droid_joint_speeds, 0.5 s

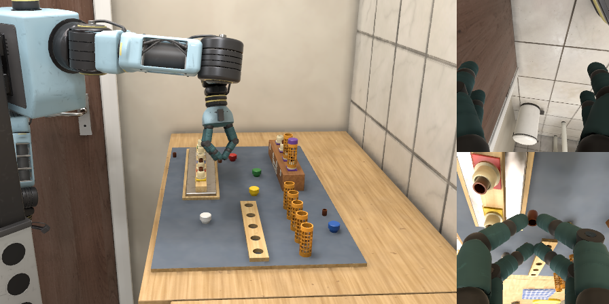R joints 86 58 -104 109 80 -94 87, 400 -302 1000, -18 -29 -94, 82 -57 1, 7, tips 19 -12 131, 19 11 130, -19 8 129, -19 -6 129. L joints 23 32 -128 64 -156 39 -31, 73 338 585, -11 29 -95, -68 -72 -14, 112, tips 19 66 131, 19 -66 131, -19 -66 131, -19 66 131. Torso joints 825. Base. Camera -516 -1171 1463, 69 64 -34, 68 -74 0

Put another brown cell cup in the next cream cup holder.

[-0.06, -0.52, 0.12, -0.27, 0.10, -0.08, 0.25, 1.00, 0.000, 0.000, 0.000, 0.000, 0.000, 0.000, 0.000, 0.000, 0.000, 0.000, 0.000, 0.000, 0.00, 0.00, 0.00, 0.00, 0.00, 0.00, 0.00, 0.00, 0.000, 0.000, 0.000, 0.000, 0.000, 0.000, 0.000, 0.000, 0.000, 0.000, 0.000, 0.000, 0.001, 0.000, 0.000, 0.000]
